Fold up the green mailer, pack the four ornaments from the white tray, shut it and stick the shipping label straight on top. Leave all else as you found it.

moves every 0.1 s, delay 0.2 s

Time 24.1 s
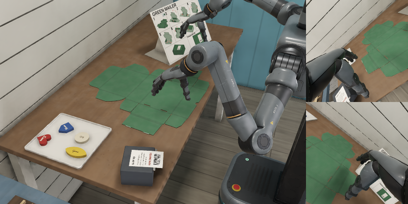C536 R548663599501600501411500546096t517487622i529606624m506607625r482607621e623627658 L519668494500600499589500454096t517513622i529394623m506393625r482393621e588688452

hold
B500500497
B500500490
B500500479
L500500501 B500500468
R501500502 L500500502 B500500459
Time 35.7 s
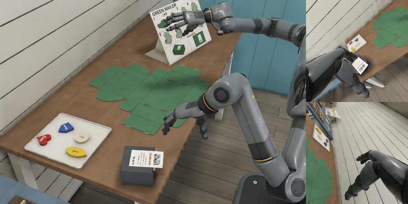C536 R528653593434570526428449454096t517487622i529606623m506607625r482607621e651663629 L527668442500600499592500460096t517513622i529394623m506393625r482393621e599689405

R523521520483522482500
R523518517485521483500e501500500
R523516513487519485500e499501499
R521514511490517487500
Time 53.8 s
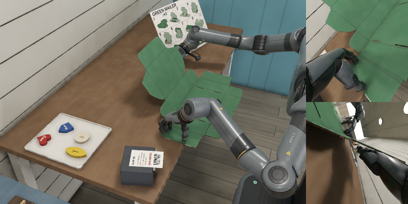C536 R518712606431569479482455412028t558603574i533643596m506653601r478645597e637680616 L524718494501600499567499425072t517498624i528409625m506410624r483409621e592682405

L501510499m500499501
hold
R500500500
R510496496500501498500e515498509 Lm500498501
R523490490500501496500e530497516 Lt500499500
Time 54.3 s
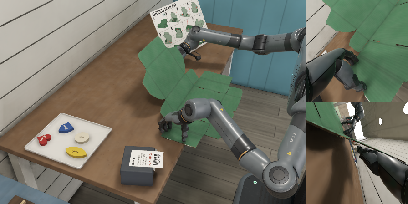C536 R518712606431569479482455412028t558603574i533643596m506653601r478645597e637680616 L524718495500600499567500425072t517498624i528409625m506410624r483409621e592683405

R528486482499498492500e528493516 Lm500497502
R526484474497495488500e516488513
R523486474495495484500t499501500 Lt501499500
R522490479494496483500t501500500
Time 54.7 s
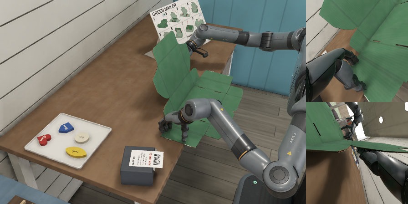C536 R528707601437575478479456413028t558603574i533643596m506653601r478645597e646678621 L524718495499600499567500425072t516498624i528409625m506410624r483409621e593683405

R524494482494498483500t500501500 Lm500497502
R528498483494499482500t501500500 Lt502499500m500496502
R533501483494499482500
R536504483495499482500t500500501e519490508 Lt502498500
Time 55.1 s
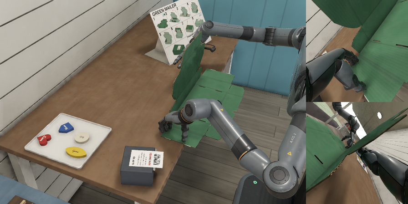C536 R540704591459586469471455415028t557604574i533643596m506653601r478645597e650673625 L524718495499600500566500425072t516498623i528409625m506410624r483409621e593683405

R534509484496500482500t502499500e517490507
R531514486496500482500e513492505 Lt502498500m500495501
R527519488496499482500t498501500
R523522490496499482500t499500500
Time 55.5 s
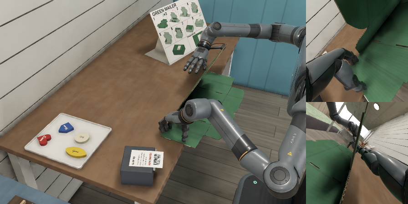C536 R556706583483591463459459419028t557603574i533643596m506653601r478645597e658669628 L524718495499600500566501425071t517497623i528409625m506410625r483409621e593683405

R519522491496499483500t502499500
R515521493496499485500 Lt502499501
R509514496498499490500t504498500
Rt503499500 Lm500495502
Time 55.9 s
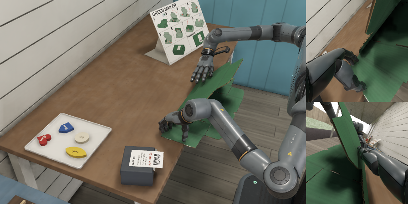C536 R567715579507590457450466421028t556604574i533643596m506653601r478645597e660669629 L524718494499600500566500425071t517497623i528409625m506409624r483409621e593683405

Rt502500500
Rt503499500
hold
R494494504501500506500t503499500 Lm500494501
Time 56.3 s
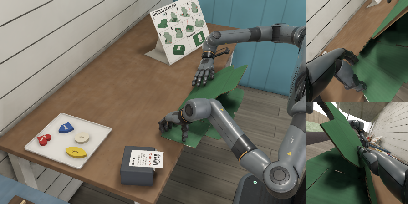C536 R569717578513589456448468421028t558603574i533643596m506653601r478645597e659670628 L524718495499600500566500425071t517497624i528409625m506410625r483409621e593683405

R489485509503501513500t503499500
R484481513504501516500
R481481516504501517500e504495502
R477484520504500518500t499500500e500497501 Lt502500500m500494501
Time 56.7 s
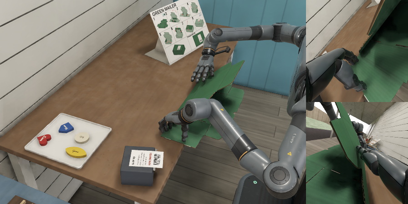C536 R566713581501591458452464420029t560602574i533643596m506653601r478645597e661669629 L524718495499600500566500425071t517497624i528409625m506410625r483409621e593683405

R473487525505500518500t500500499
R471490528504500518500t499500500
R472492530504500518500
R475497532505501517500t502499500 Lm500493501
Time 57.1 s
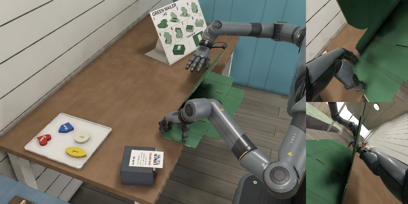C536 R555705591476590464462457418029t559603574i533643596m506653601r478645597e660668629 L524718494499600500566500425071t517497624i528409625m506409625r483409621e593683405

R477502534506502517500
R480507535506502517500e494507496
R483509536506502516500t502499500
R497508538504505511500t501500500
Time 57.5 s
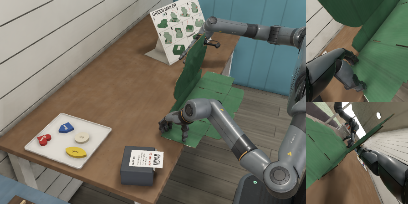C536 R544704605453583471473455415029t560602574i533643596m506653601r478645597e657672627 L524718494499600500566500425071t517497624i528409625m506409624r483409621e593683405

R515507539501508505500t498501500
R530504537498510498500 Lt502500499
R539503531496511493500t497501500e541489507
R543505521495509492500e543484506 Lt502501500
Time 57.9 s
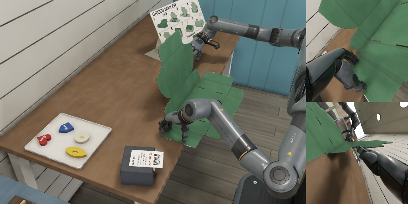C536 R546707622440577479472455416029t560602574i533643596m506653601r478645597e660675626 L524718494499600500566500425071t517497624i528409625m506409624r483409621e593683405

R545507511494507492500 L501509499t501500500
R546510500493504491500 L503497498499500497500m500493501
R546512489493501492500 L508482497499502497500t500501500
R546513484494500493500 L510477503499508499500t499500500m500499500
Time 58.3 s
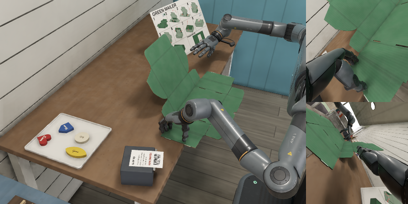C536 R566709630447582480455453424028t558603574i533643596m506653601r478645597e678669629 L524718494500600500566500425072t518497623i528409625m506408625r483409621e593683405

R547512483494500493500e536492491 L513483512499514500500t498500500m500505499
R547513483493500493500e536501486 L513493517500517500500m500506499
R546514482493501493500e536503483 L511498520500519499500
R544516478494502495500e539509477 L510500520500519499500
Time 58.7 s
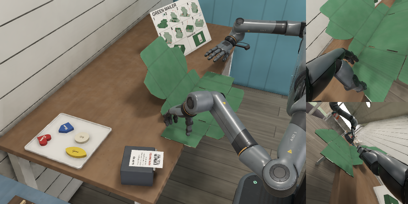C536 R587714623455585473449451429028t558603574i533643596m506653601r478645597e695664626 L529711497501600498555498416073t517497623i528409625m506406625r483409621e591679403

R541518474494503498500e539511473 L510500520500518500500
R540519470494505500500e539507470 L511500520500518500500
R538519468494506501500e538503468 L511500520501518500500
R537520467494507502500e536502465 L510501520501518500500
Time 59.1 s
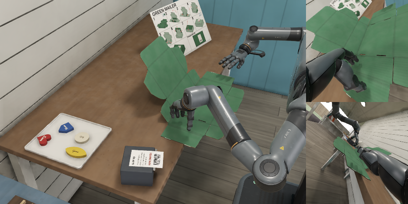C536 R606721612458585466444447436028t558603574i533643596m506653601r478645597e712667616 L534710506501600498529498404072t517497623i528409625m506409624r483409621e585679407

R536519467494506502500e533506460 L511500520500518500500
R536520467494506502500e530512453 L511500520500518500500
R535522467495506502500 L511501522500518500500
R530529473496505501500 L513501528500517500500
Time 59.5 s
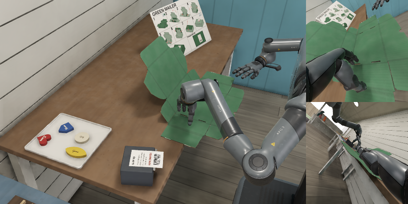C536 R622729597452580464440440447028t558603574i533643596m506653601r478645597e728669600 L538711514500600498501498400072t517497623i528409625m506409624r483409621e579680414

R522538479496504501500 L515501536501516500500
R509541481e497517487 L514504540500511500500
R497537478e492518496 L512507539
R487523469e494513498 L507511526
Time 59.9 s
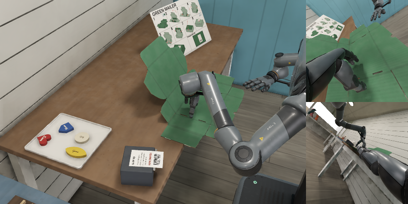C536 R633743586447577463437436456028t558603574i533643596m506653601r478645597e736674583 L544711528499600498476498403072t517497623i528409625m506409624r483409621e572682425

R479507459e497507498 L503515511
R476498454e497504501 L501517502
R476497453e495503508 L500517499
R480498461e494504509 L500511500
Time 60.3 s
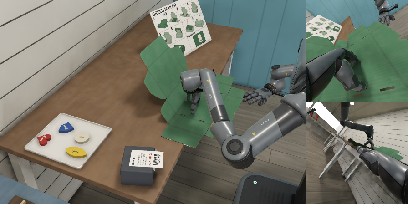C536 R627751571448577463438436456028t558603574i533643596m506653601r478645597e734680581 L547716538499600498474498403072t517497623i528409625m506409624r483409621e569685434

R485499471e494505506 L500510499
R490499483e497504503 L500510499m500499501
hold
Lt500500501
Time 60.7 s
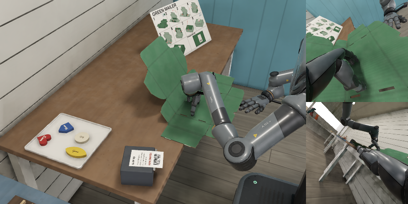C536 R619750555448577463438436456028t558603574i533643596m506653601r478645597e731682584 L547718538499600500475500403071t517498623i528410624m506410624r483409621e570686434

hold
Lm500498502
Lt500499500i500498500
hold
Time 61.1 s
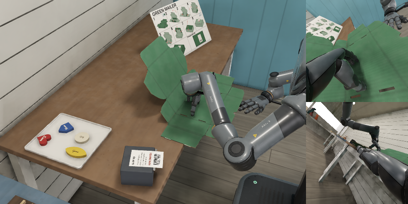C536 R619750555448577463438436456028t558603574i533643596m506653601r478645597e731682584 L547718538499600500475500403071t517498624i527411625m506410624r483409621e570686434

R498501501 Lm500497501
Li500498500
Lm500496501
Lm500496502
Li500498500
R496500496 Lm500495502
R490500485
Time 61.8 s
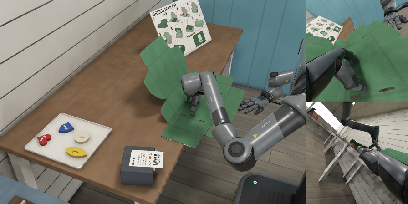C536 R619750555448577463438436456028t558603574i533643596m506653601r478645597e731682584 L547718538499600500475500403071t517498624i528410625m506410624r483409621e570686434

R484497474
R480493469 Li500501500
R483489475500498500500e484503523 Lm500494502
R490482492500492500500e484495530 Lt500498500
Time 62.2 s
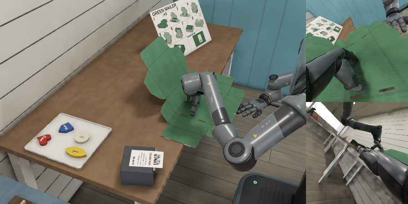C536 R614749547448577463438436456028t558603574i533643596m506653601r478645597e729684586 L547718538499600500475500403072t517498623i528408625m506410624r483409621e570686434

R494478507500486500500e485492529 Lm500494502
R493478513500483500500
R489476515500484499500 Lm500493502
R485474517500486499500
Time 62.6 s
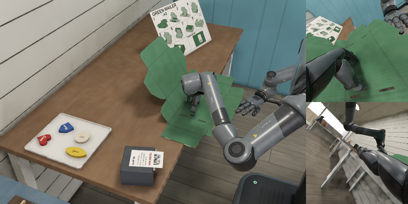C536 R610742544454577456445436447028t558603574i533643596m506653601r478643598e722683597 L547718538499600501475500403072t517498623i528409625m506410624r483409621e570686434

R480474518502488498500r500502497 Lt500499501
R477477519504491496500
R475480520506494495500r500504495
R473484520508496494500 L500511498
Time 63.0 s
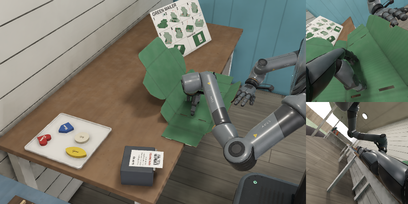C536 R605732551465579450455439434028t558603574i533643596m506653601r479640601e713682608 L547718538498600500475500403071t517497624i528409625m506409625r483409621e570686434

R474490520510500493500r499505494 Li500502500m500498500
R476498519511504492500e474481522 Lt500494500i500505501m500502500
R481503516510506493500r500505495 Lt500487500i499509501m500505500
R488503510505505496500 Lt500485499i499509500m500506500
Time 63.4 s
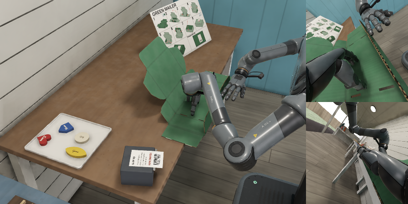C536 R596727559475588460454453425028t558603574i533643596m506653601r478642599e700677619 L547718538498600500475500403070t518496624i528410625m506408625r483409621e570686434

Rr500503497 L501511498t500487500i499508500m500505500
Lt500491500i500505500
Lt501497500i500502500m500501500
Rr500501499 Lt501500500i500501500m500499500
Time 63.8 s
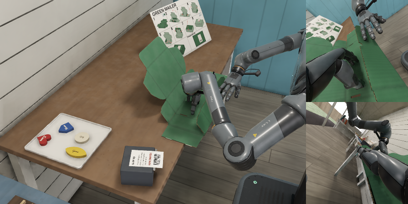C536 R592728562477592468449461424028t558603574i533643596m506653601r478647593e695673623 L547718538499600500475499403062t516490624i527413625m506412624r483409621e570686434

R502500500498501500500 Lt500502500i500499500
R511497497494498503500r500499501 Lt500503500
R520498495489496505500 Lt500504500i500498500m500498500
R528505497487497506500r500498503
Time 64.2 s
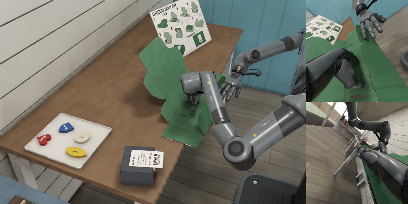C536 R593727562476591466450458424028t558603574i533643596m506653601r478649592e696673623 L547718538499600499475499403062t517490624i527413625m506411624r483409621e570686434

R534512502488499507500r500497503 Lt500505500
R537517510490503506500r500497503
R535516519495506502500r500497503e535493476
R528508529503504497500r500499501 Lt500505500
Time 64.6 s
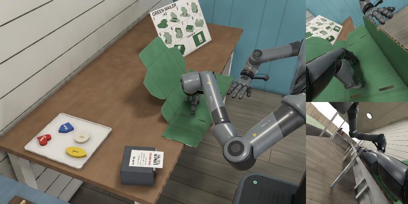C536 R606729561469581450458441431028t558603574i533643596m506653601r478645596e709676614 L547718538499600499475499403062t517491624i527413625m506411624r483409621e570686434

R523502536509501493500
R519499539512500491500 Li500497500
R516497537512499491500e503466510 Lt500505500
R513497530510499492500
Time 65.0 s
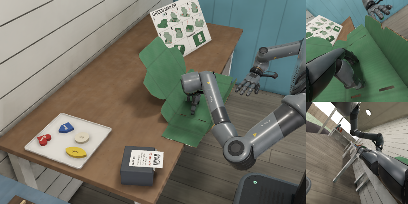C536 R618732574470585457452448430028t558603574i533643596m506653601r478644597e720669609 L547718538499600499475499403063t517491624i527413625m506410624r483409621e570686434

R509499521507500494500
R504500510504500497500
hold
hold
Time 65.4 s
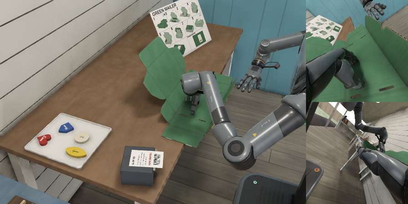C536 R624731585479593469448462423028t558603574i533643596m506653601r478644597e722658611 L547718538499600499475499403063t517491624i527413625m506410624r483409621e570686434

R492494508502503498500 Lt500506500
R483487516504506497500
R475481518507503495500e480479519
R469477516510499493500
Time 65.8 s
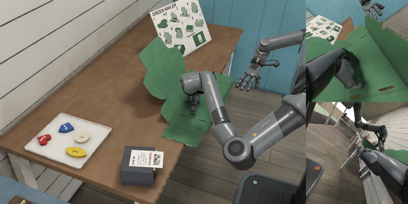C536 R622729588480594472445465424028t558603574i533643596m506653601r478644597e721656612 L547718538499600499475499403063t517491624i527413625m506410624r483409621e570686434

R465474511512496492500
R464474505512495492500
R468479502509496493500e459476518
R472484502507496495500e473504512
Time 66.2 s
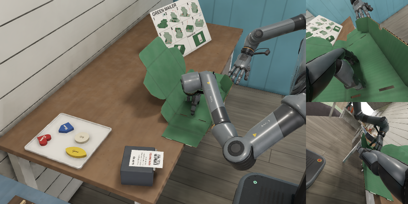C536 R609719594491599486445484418028t558603574i533643596m506653601r478643598e709645622 L547718538499600499475499403065t517493624i527413625m506410624r483409621e570686434

R473486501506496497500m500501499r500501499e479526510
R474486497508494496500e475531510 Le502502499
R474484492511491494500
R478485487513490494500m500502498
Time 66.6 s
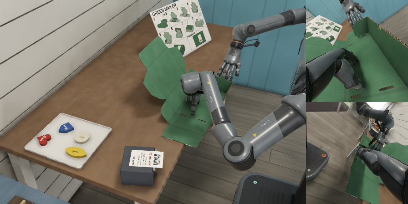C536 R598712595500600498450498414028t558603574i533643596m506652603r478644597e694644628 L547718538499600499475499403065t517493624i527413625m506410624r483409621e570686434

R483486483514490495500
R489489481514490495500
R492492480513490495500
R494499479511488497500m500499501
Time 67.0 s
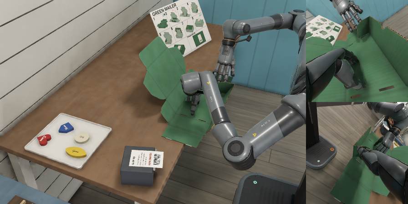C536 R590706590507598518464520409028t558603574i533642597m506653601r478644597e678654632 L547718538499600499475499403065t517493624i527413625m506410624r483409621e570686434

R496506479507487498500
R497506487503491499500i500501499
R498503495501496500500
Ri500501498
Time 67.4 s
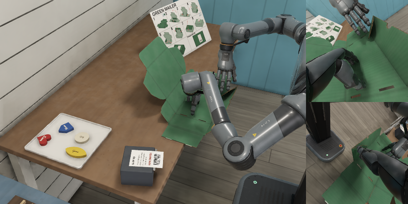C536 R589706582507594533481534408028t558603574i533643597m506653602r478644597e664660632 L547718538499600499475499403065t517493624i527413625m506410624r483409621e570686434

Ri500500499
R500500501
R503494507497505500500
R508486514494511501500i500499501
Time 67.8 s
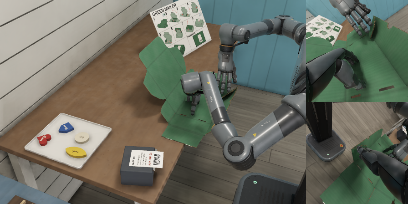C536 R589706582506594534483534408028t558603574i533643596m506652602r478644597e663660631 L547718538499600499475499403065t517493624i527413625m506410624r483409621e570686434

R511487518491513503500i500501500
R511493519488512504500i500501500
R509500521487511505500i500500501
R507506525487510505500i500499500
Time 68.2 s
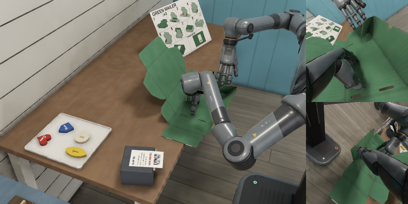C536 R593702587507597522467523408028t558603574i533644595m506652602r478644597e673654632 L547718538499600499475499403065t517493624i527413625m506410624r483409621e570686434

R504513534487508505500i500499501
R500520542488506505500
R496524547490504505500i500499500e508514497
R494525547491503505500e500521499
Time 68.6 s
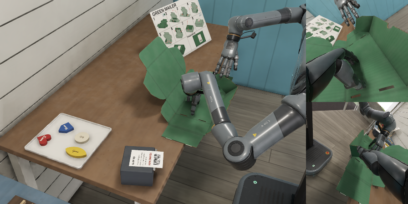C536 R595705599501600502454502411027t558603574i533641599m506652602r478644597e689646630 L547718538499600499475499403065t517493624i527412625m506410624r483409621e570686434

R493525547492502504500i500499500
R488525545493502504500i500504495
R476523537494501503500
R464522526496500502500
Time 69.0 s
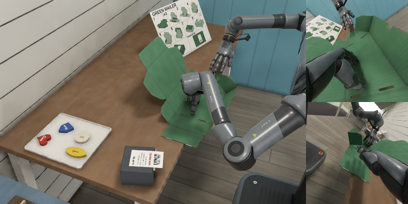C536 R593715619493599488451486414026t558603574i533638602m506652602r478644597e690655629 L547718538499600499475499403066t517494624i527412625m506410624r483409621e570686434

R455520520498499501500
R452519517499499501500
R452518514499499501500i500499500
R453518510499499501500
